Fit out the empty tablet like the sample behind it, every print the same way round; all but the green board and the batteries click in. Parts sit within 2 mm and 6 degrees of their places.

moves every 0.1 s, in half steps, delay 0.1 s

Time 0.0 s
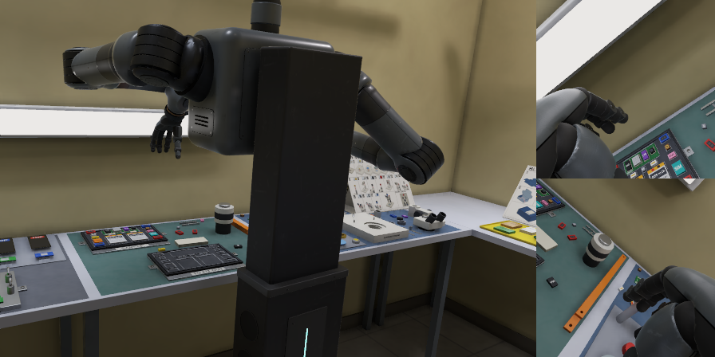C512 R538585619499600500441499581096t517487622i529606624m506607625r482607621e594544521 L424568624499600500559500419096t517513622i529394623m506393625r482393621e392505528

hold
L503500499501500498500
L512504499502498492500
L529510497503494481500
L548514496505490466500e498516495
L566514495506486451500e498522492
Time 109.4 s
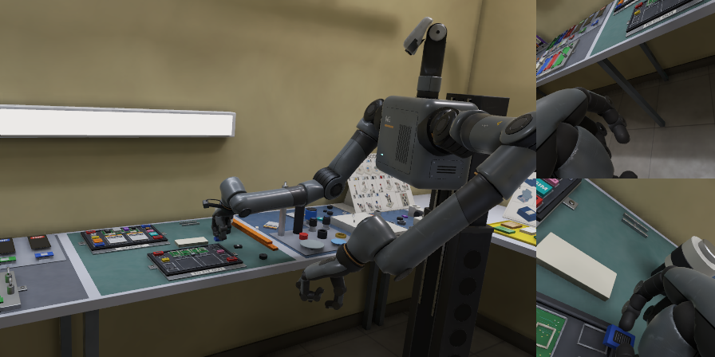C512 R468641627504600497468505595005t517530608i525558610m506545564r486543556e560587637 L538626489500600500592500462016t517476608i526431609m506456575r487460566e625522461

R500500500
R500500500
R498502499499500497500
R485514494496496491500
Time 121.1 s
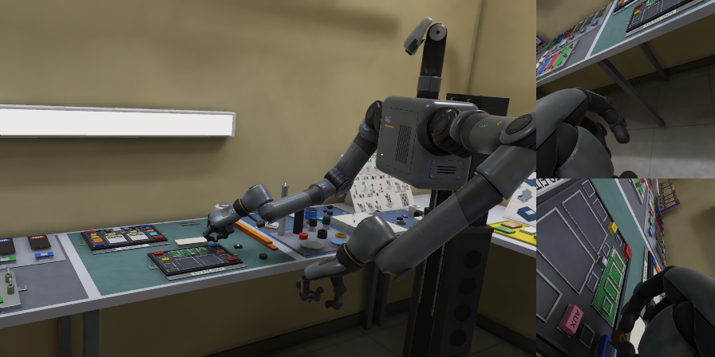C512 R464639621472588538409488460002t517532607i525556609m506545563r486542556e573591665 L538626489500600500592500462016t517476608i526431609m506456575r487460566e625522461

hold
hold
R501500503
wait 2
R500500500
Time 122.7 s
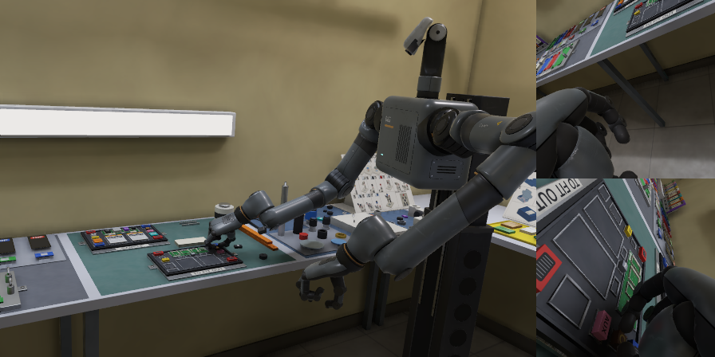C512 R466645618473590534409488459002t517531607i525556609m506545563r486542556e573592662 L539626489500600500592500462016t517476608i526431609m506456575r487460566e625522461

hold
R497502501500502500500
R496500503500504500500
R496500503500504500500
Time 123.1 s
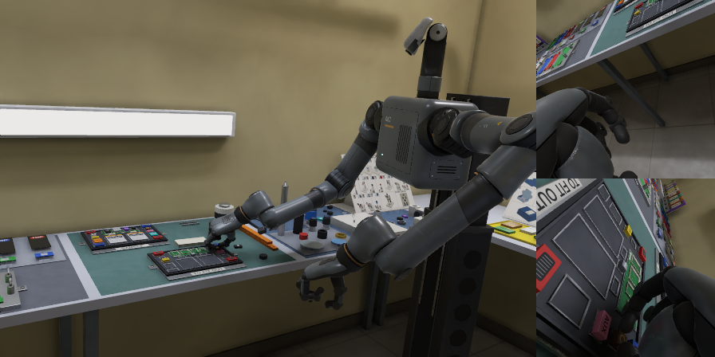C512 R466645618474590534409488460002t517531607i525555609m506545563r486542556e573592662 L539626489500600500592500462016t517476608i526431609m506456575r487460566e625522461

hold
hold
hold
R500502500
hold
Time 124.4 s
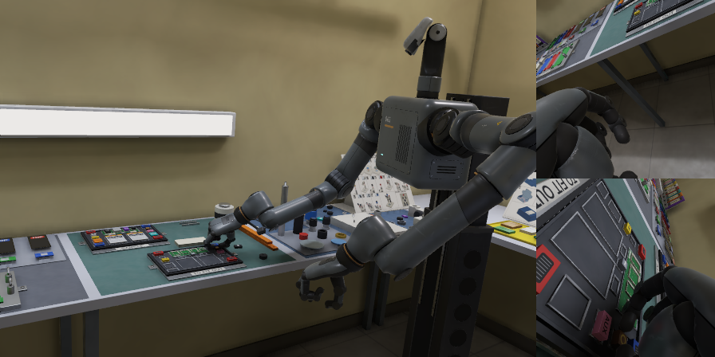C512 R466645618474590535408489461007t517528607i525558609m506545563r486542556e573592662 L538626489500600500592500462016t517476608i526431609m506456575r487460566e625522461

Rt500501500m500499507r500499505
R503492504m500498507r500499505
R510478507498502499500m500500506r500499506e505496516
R518466521496508498500m500500505r500499505e514496525
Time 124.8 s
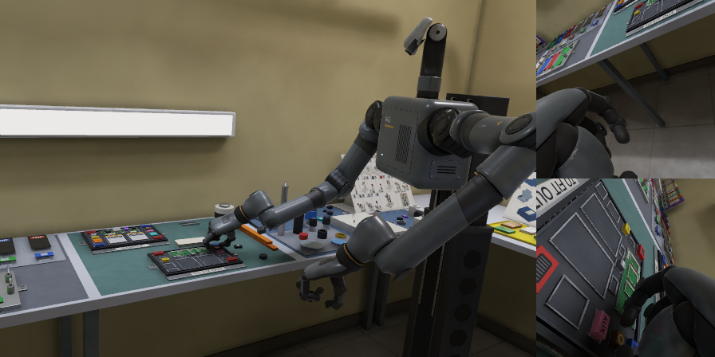C512 R467643619474590535408489462008t517529607i525563609m506543571r487541562e574592663 L538626489500600500592500462016t517476608i526431609m506456575r487460566e625522461

R527456539495514497500r500499504
R537450558492518494500t500494500i500506500
R542444575490522493500t500489500i501512500r500500501
R544444583489524494500t501487503i502516503
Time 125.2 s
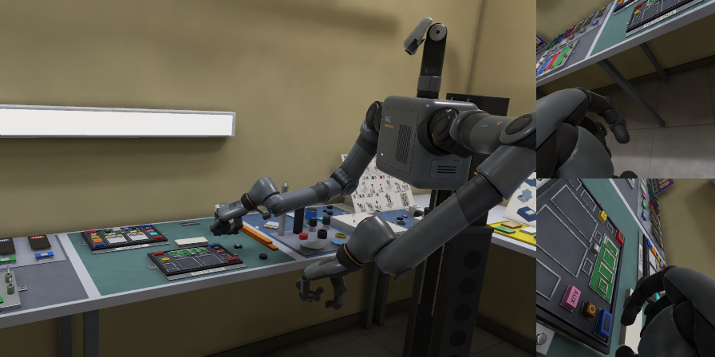C512 R474633631482593532404490475016t517523607i526569609m506543574r487540566e581591671 L538626489500600500592500462016t517476608i526431609m506456575r487460566e625522461

R544448587489526494500t500487506i501513506
R545454590488528493500
R546458593487528495500i500503503
R545462594487528495500
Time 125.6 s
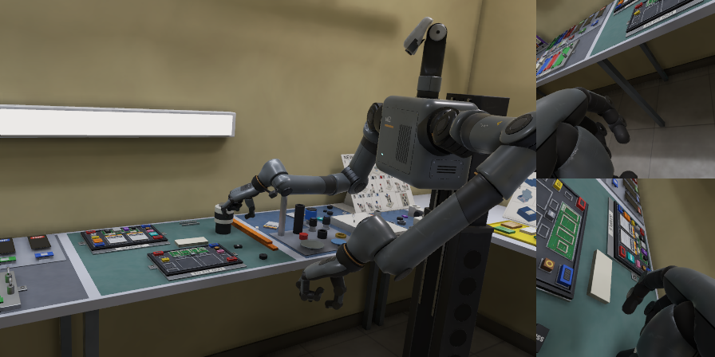C512 R484623650491596525400492495036t517511613i527582615m506543574r487540566e592590679 L538626489500600500592500462016t517476608i526431609m506456575r487460566e625522461

R546466597487530495500
R545474599488530498500e551488527
R545482601488530498500
R545492601488530498500
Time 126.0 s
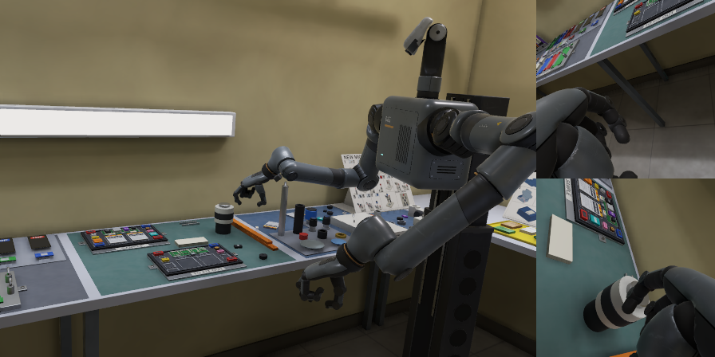C512 R494617671498599516402495517036t517510613i527582615m506543574r487540566e604587685 L538626489500600500592500462016t517476608i526431609m506456575r487460566e625522461

R548500601487530500500
R548508601487530500500
R548512601487528502500
R549518599487528502500
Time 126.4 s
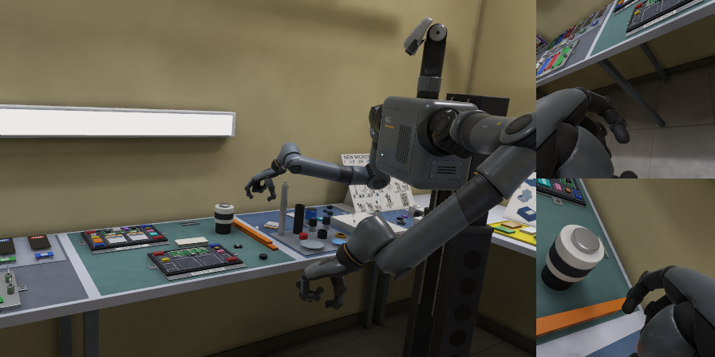C512 R504618693500600505408498538036t517510613i527582615m506543574r487540566e616586686 L538626489500600500592500462016t517476608i526431609m506456575r487460566e625522461

R553522596487530502500
R555520596489530503500
R560516591490528506500
R565512590490528506500e545486492
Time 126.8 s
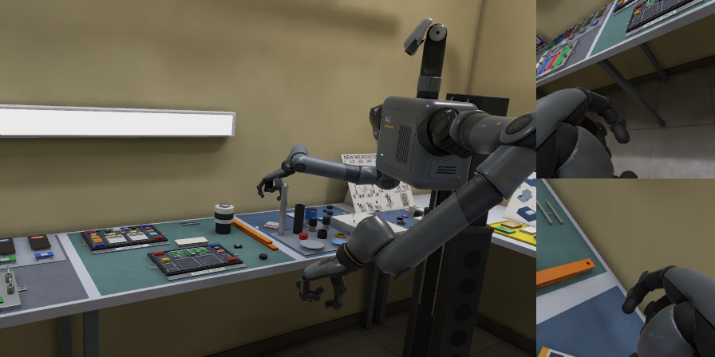C512 R515622713497600496418500558036t517510613i527582615m506543574r487540566e625584683 L538626489500600500592500462016t517476608i526431609m506456575r487460566e625522461

R572508586490526506500
R576508584490524506500
R578514578492524507500
R578526571494522508500
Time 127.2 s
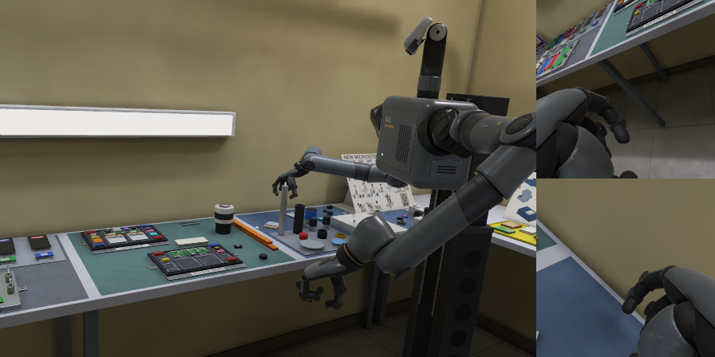C512 R531625731491599489431502572036t517510613i527582615m506543574r487540566e635581681 L538626489500600500592500462016t517476608i526431609m506456575r487460566e625522461

R577544564494520506500
R568554555495516504500
R559560547496512503500
R545556535497508501500
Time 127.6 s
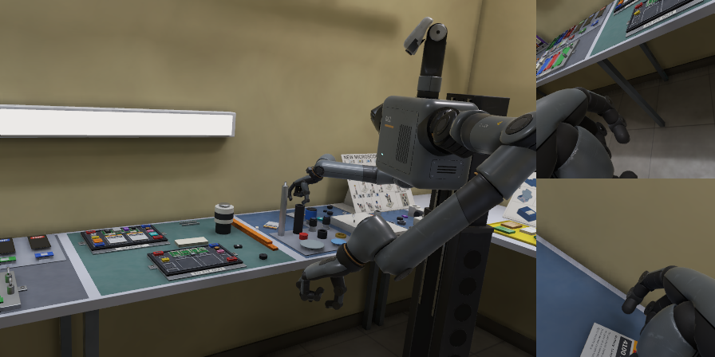C512 R546636744486598486440503580036t517510613i527582615m506543574r487540566e640581677 L539626489500600500592500462016t517476608i526431609m506456575r487460566e625522461

R531546523499506502500
R518528512
hold
R502502501
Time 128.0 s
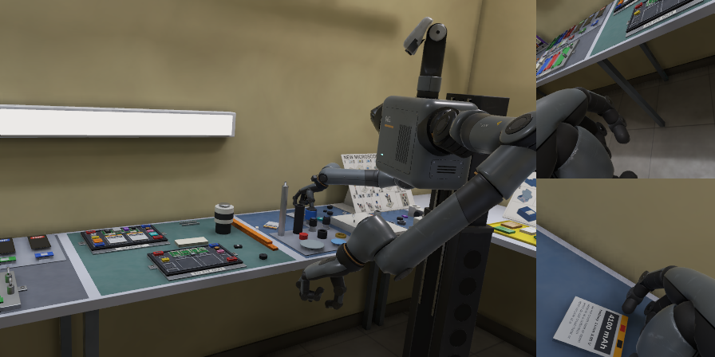C512 R550642747484598486442502581036t517510613i527582615m506543574r487540566e640581676 L538626489500600500592500462016t517476608i526431609m506456575r487460566e625522461

hold
hold
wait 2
R499498497
hold
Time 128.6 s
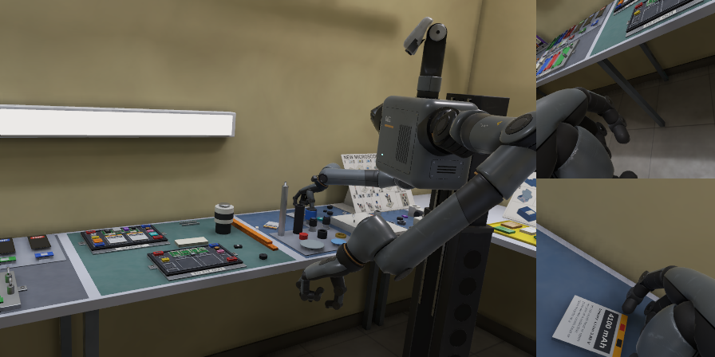C512 R550642747485598486442502581036t517510613i527582615m506543574r487540566e640581676 L539626489500600500592500462016t517476608i526431609m506456575r487460566e625522461

hold
hold
R471520496
R445538493
R455538494
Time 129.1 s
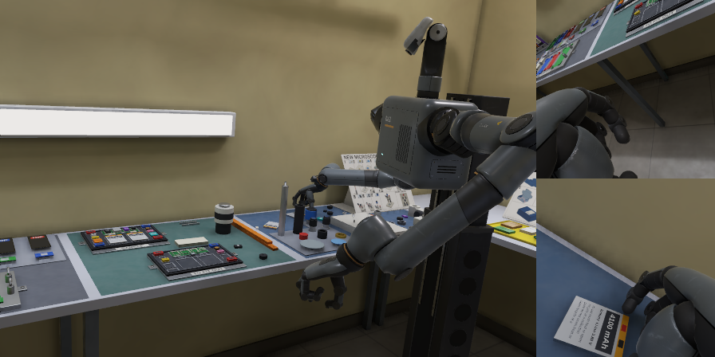C512 R546645746484598486442502581036t517510613i527582615m506543574r487540566e635584677 L539626489500600500592500462016t517476608i526431609m506456575r487460566e625522461

R485530499
R500518500500502500500
R504516497
hold
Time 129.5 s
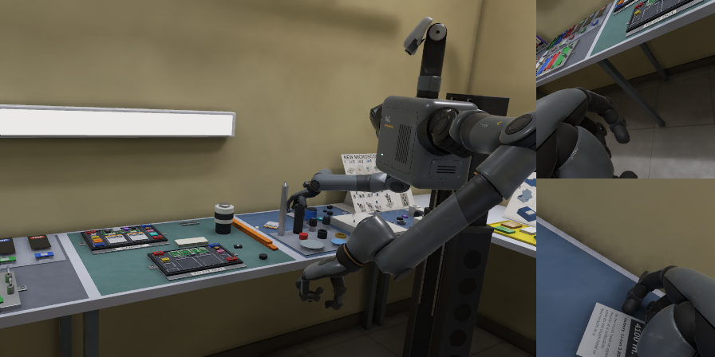C512 R542649746484598487442502582036t517510613i527582615m506543574r487540566e632586676 L539626488500600500592501462016t517476608i526431609m506456575r487460566e625522461

R503516499t501503496i500498496
Rt501505495i500495494
Rt500506496
Rt500503501i500496501
